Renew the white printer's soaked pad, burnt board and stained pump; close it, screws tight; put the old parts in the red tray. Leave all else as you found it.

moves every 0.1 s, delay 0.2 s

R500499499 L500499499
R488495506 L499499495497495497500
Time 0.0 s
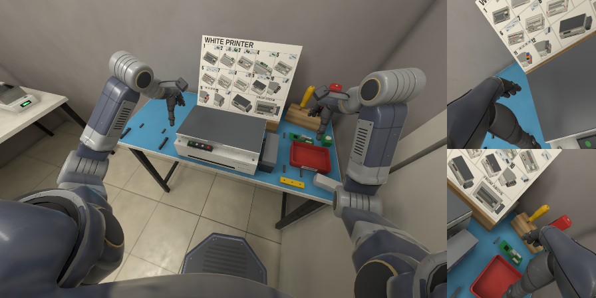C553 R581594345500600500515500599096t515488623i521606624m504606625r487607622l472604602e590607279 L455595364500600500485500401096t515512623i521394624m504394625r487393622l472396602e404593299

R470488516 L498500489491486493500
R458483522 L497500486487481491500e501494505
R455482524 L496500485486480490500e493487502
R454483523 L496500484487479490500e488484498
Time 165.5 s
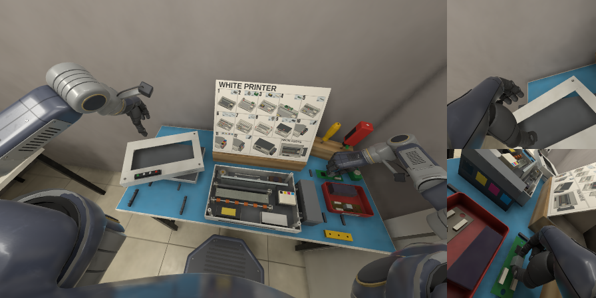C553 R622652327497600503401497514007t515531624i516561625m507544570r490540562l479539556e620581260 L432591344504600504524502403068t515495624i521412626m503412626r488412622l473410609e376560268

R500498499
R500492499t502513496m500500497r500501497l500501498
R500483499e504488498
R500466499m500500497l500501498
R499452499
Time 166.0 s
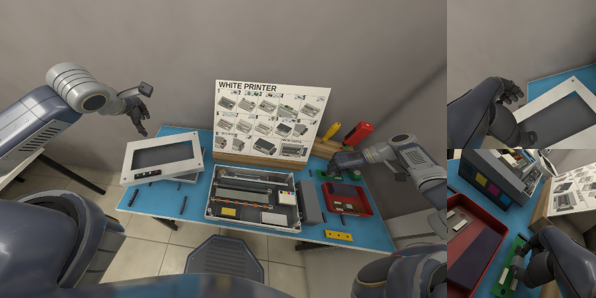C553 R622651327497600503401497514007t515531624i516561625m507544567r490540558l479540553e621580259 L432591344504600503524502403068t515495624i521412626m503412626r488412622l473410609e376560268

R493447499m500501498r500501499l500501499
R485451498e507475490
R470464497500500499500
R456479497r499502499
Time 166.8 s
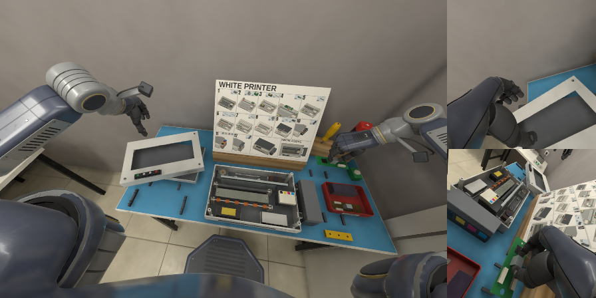C553 R604622327500600502401500514007t516531624i516561625m507545563r490543556l478542551e626566250 L432591344504600503524502403068t515495624i521412626m503412626r488412622l473410609e376560268

R446504496500500499500e498499509
R446504496500500499500e497499513
R446504497500500499500e495497519
R446505497500500498500
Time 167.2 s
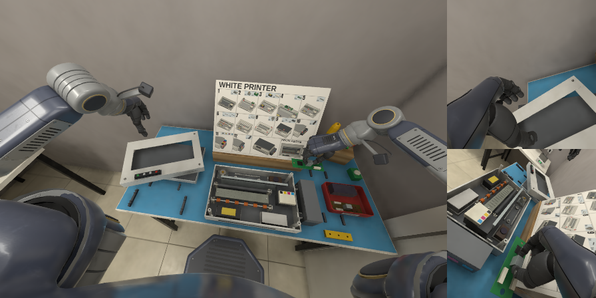C553 R580624325502600502401502514007t516531624i516561625m507545563r490543556l478542551e626565251 L432591344504600503524502403068t515495624i521412626m503412626r488412622l473410609e376561268

R446505496
R447504496500501499500e489497528
R447504496500501499500e485494533
R446504496500500499500e481492537
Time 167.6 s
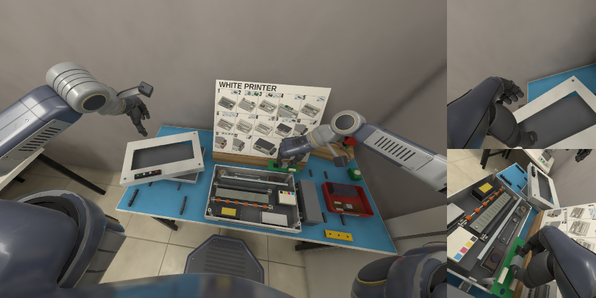C553 R556626324505600501401505514007t516531624i515561625m507545563r490543556l478542551e623564261 L432591344504600503524502403068t515495624i521412626m503412626r488412622l473410609e376560268

R446505496500500498500e477493539
R451504497e475494537
R470502497500500500500
R491500498
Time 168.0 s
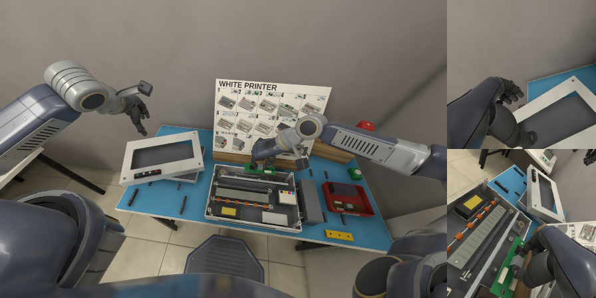C553 R533628323508600500401508514007t516531624i515561625m507545563r490543556l478542551e615559277 L432590344504600504524502403068t515495624i521412626m503412626r488412622l473410609e376560268

hold
hold
hold
hold
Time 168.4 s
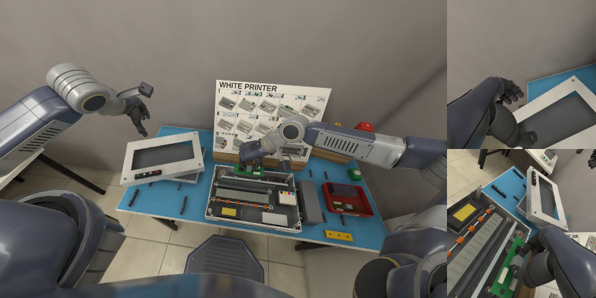C553 R525629322508600500401508514007t516531624i515561625m507545563r490543556l478542551e611559282 L432591344504600503524502403068t515495624i521412626m503412626r488412622l473410609e377561267

hold
R501500499
hold
hold
